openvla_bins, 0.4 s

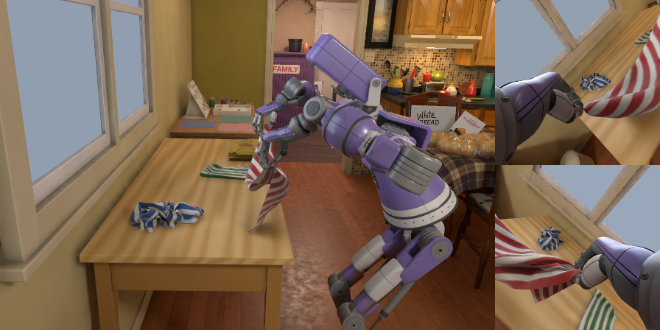R 63 -130 1657, -19 95 25, -95 -11 -29, 1, tips 16 42 122, 21 58 125, 4 60 124, -13 55 122. L 69 -2 1216, -20 91 37, 89 32 -32, 0, tips 15 -45 122, 21 -57 125, 4 -52 123, -13 -51 121. Base. Camera 1450, 2 -95 -30

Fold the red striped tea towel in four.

120 172 142 130 134 123 1 128 128 128 128 128 128 128 128 128 128 128 128 126 164 140 126 136 125 0 128 128 128 128 128 128 128 128 128 128 128 128 128 128 128
